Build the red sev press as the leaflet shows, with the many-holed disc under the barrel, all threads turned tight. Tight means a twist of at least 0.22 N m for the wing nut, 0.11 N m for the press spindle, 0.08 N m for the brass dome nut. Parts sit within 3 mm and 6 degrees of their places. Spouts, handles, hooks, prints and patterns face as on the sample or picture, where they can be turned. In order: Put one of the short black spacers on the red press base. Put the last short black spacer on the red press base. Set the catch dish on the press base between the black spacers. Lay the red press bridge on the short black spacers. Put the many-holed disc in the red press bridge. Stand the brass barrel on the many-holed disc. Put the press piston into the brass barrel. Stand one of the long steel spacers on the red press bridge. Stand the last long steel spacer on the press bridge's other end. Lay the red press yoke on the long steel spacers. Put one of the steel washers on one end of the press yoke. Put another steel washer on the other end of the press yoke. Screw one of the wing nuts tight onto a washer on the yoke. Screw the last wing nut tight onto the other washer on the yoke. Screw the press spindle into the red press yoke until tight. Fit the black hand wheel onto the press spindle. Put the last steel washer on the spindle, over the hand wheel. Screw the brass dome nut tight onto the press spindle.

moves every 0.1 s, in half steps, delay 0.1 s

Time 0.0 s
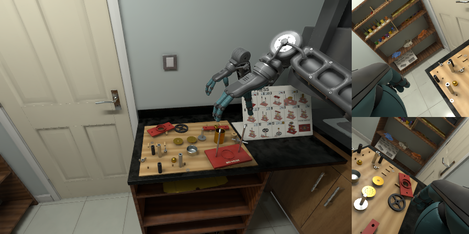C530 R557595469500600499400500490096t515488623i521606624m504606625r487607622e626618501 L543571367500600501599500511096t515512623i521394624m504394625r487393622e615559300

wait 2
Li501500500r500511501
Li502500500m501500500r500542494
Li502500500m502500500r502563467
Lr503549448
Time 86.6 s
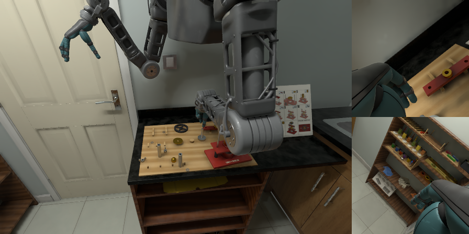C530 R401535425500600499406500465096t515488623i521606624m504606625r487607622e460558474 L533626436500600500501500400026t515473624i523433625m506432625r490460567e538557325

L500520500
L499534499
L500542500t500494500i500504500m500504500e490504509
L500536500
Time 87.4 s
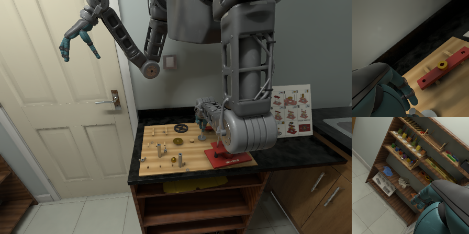C530 R401535425500600499406500465096t515488623i521606624m504606625r487607622e460558474 L533635436500600500501500400012t515466625i523439625m506439625r490460567e536558327

L500500500t500495500i500505500m500505500
Lt500497500i500505500m500505500
Lt500500499i500505500m500499500
Lt500495498i500501499m500501499r500500499
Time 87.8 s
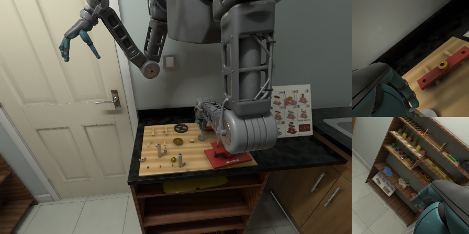C530 R401535425500600499406500465096t515488623i521606624m504606625r487607622e460558474 L533635436500600500501500400007t515465625i524444626m506442626r490460567e536558327

L500492500t501489497i499502499m500504498r500500498
L501476499t501488497m500505498r500500497
L505450493i499504498r500500497
L512428486i499505498m499506497r500500497
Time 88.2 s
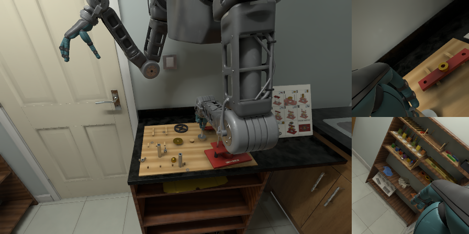C530 R401535425500600500406500465096t515488623i521606624m504606625r487607622e460558474 L534630436500600500501500400005t515462624i524443626m507442625r490460564e537557325

L523416471i499506498r500500497
L533414456t501489496m500507497r500500497
L540418445t501488496i499506498m500507497r500500497
L543420443t501487496r500499497
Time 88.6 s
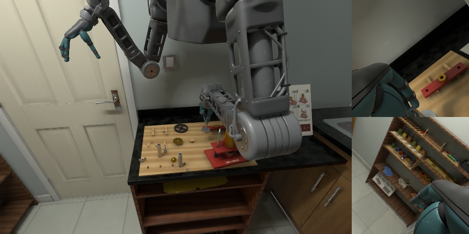C530 R401535425500600499406500465096t515488623i521606624m504606625r487607622e460558474 L540613428501600500501500400004t516462624i524443625m506442625r490460560e543552315

L544420444r500499497e533456441
L546420443t501488496
L546426440499500499500
L549438437r500499499
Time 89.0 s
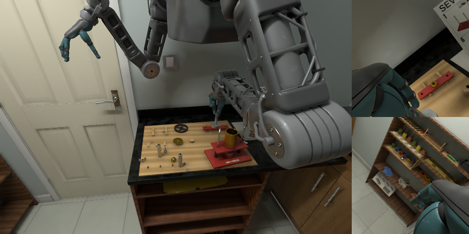C530 R401535425500600499406500465096t515488623i521606624m504606625r487607622e460558474 L549597416501600500501500400004t516462624i524444625m506442625r490459557e551542302

L552462432
L553486431
L544502441
L529508460
